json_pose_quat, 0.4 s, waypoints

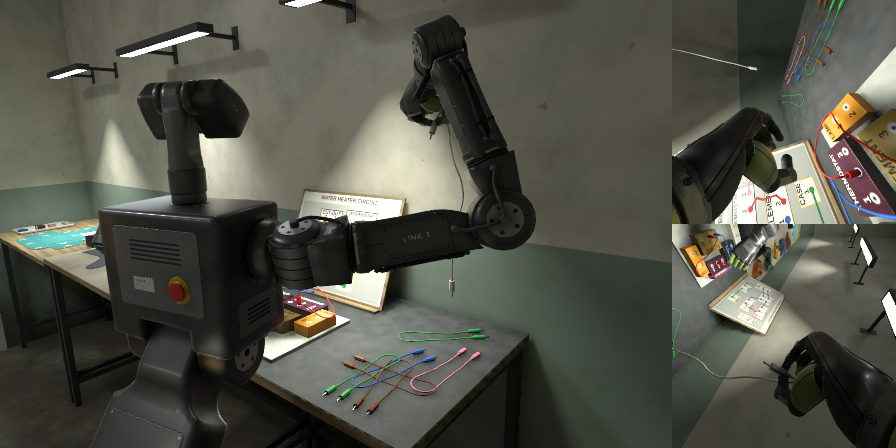R 352 -362 563, 76 -29 -58, 35 94 0, 0, tips 17 35 106, 19 56 108, 7 45 62, -10 43 56, -22 42 51. L 467 42 189, 63 -13 -77, 19 98 -1, 12, tips 18 -28 107, 17 -66 107, 7 -44 74, -10 -40 66, -21 -39 60. Base. Camera -566 -607 564, 87 46 -21, 46 -89 -4
{"right": {"position": [0.352, -0.362, 0.563], "rotation": [0.448, 0.158, 0.876, -0.082], "gripper": 0.000, "thumb": [0.017, 0.035, 0.106], "index": [0.019, 0.056, 0.108], "middle": [0.007, 0.045, 0.062], "ring": [-0.010, 0.043, 0.056], "little": [-0.022, 0.042, 0.051]}, "left": {"position": [0.467, 0.042, 0.189], "rotation": [0.338, 0.087, 0.936, -0.036], "gripper": 0.012, "thumb": [0.018, -0.028, 0.107], "index": [0.017, -0.066, 0.107], "middle": [0.007, -0.044, 0.074], "ring": [-0.010, -0.040, 0.066], "little": [-0.021, -0.039, 0.060]}, "base": [0.000, 0.000, 0.000]}

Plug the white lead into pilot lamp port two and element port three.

{"right": {"position": [0.352, -0.362, 0.625], "rotation": [0.492, 0.154, 0.852, -0.090], "thumb": [0.019, 0.047, 0.100], "index": [0.022, 0.043, 0.100], "little": [-0.021, 0.041, 0.051]}, "left": {"position": [0.466, 0.041, 0.189], "rotation": [0.340, 0.088, 0.936, -0.038], "gripper": 0.013, "index": [0.017, -0.067, 0.107]}}
